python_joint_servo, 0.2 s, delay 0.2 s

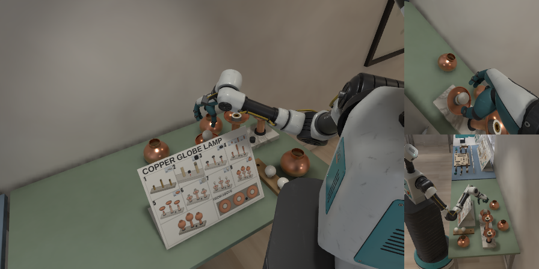R joints 7 41 113 22 -84 36, 464 -428 250, 0 0 -100, 91 -40 0, 58, tips 15 10 124, 23 83 126, 6 83 125, -10 40 66, -21 39 59. Torso joints 454. Base. Camera 166 336 857, 30 -71 -64, -94 -35 -5
arm.servo_j([0.129, 0.709, 1.963, 0.385, -1.468, 0.626])
arm.gripper.move(0.058)
arm.move_thumb(0.015, 0.010, 0.124)
arm.move_index(0.023, 0.083, 0.126)
arm.move_middle(0.006, 0.083, 0.125)
arm.move_ring(-0.010, 0.040, 0.066)
arm.move_little(-0.021, 0.039, 0.059)
torso.move(0.454)
base.move(0.000, 0.000, 0.000)

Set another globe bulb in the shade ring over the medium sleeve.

arm.servo_j([0.121, 0.718, 1.966, 0.392, -1.461, 0.633])
arm.move_middle(0.007, 0.083, 0.125)
base.move(-0.036, -0.025, 0.020)
